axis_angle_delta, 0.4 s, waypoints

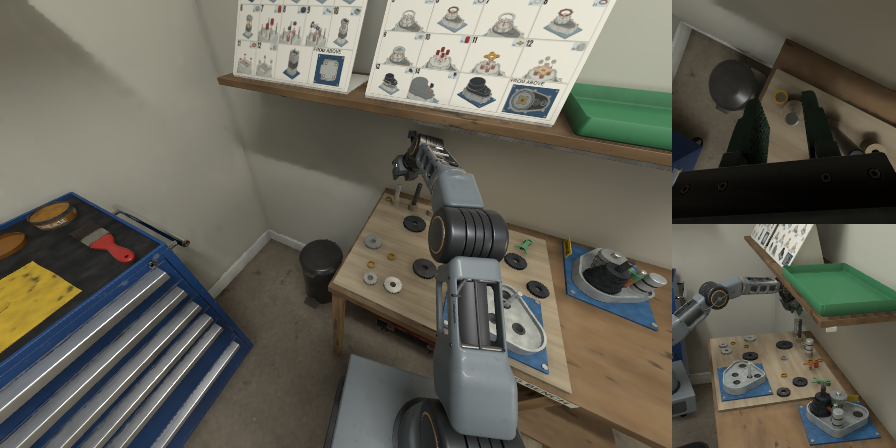R 751 154 950, 53 24 -81, 41 -91 0, 33. Base. Camera 17 189 1408, 67 19 -72, 28 -96 0

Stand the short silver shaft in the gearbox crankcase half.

position: 0.3 -0.2 -3.8
base: 0.0 0.0 0.0
